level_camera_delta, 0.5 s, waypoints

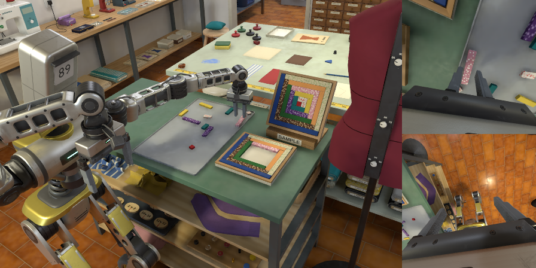R -267 558 678, 0 100 0, -57 0 -82, 110. L 114 879 1440, 0 100 0, -90 0 44, 29. Base. Camera 927, -4 56 83, 100 8 0

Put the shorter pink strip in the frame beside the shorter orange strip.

R500500500 L501526499500500500500 B500500500
